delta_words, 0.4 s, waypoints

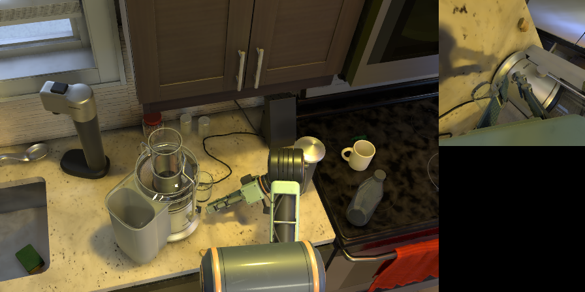R 49 1471 840, -85 50 -17, -21 -62 -76, 22. Base. Camera 1553, 4 80 60, 100 -5 0

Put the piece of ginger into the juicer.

R left 4 down 3 near 13 tipaway 20 cw 1 tipright 20 open 45 B500500500
